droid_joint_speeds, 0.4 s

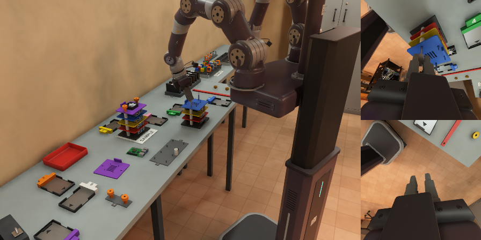R joints 18 20 34 102 0 24 -78, 391 -294 1067, 0 0 -100, 87 -50 0, 21. L joints 0 37 36 82 31 38 39, 437 118 1013, -13 -32 -94, 92 -40 1, 14. Torso joints 887. Base. Camera -554 1022 1604, 67 -57 -47, -66 -75 -4

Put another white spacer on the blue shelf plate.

[0.00, 0.00, 0.00, 0.00, 0.00, 0.00, 0.00, 0.78, -0.01, 0.03, 0.01, -0.02, 0.02, -0.02, -0.01, 1.00, 0.000, 0.000, 0.000, 0.000]
